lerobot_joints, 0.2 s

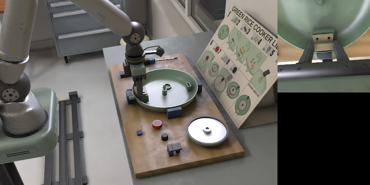R joints -4 17 -1 120 0 43 1, 461 22 76, 0 0 -100, 3 -100 0, 47. Torso joints 486. Camera 349 -932 778, 9 79 -60, 98 -17 -7
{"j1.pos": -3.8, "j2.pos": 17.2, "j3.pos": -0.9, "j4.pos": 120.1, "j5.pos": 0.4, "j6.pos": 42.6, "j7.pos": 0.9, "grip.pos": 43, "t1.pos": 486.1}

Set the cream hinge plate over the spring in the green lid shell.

{"j1.pos": -3.7, "j2.pos": 17.9, "j3.pos": -0.9, "j4.pos": 120.4, "j5.pos": 0.4, "j6.pos": 41.5, "j7.pos": 0.9, "grip.pos": 34, "t1.pos": 486.2}
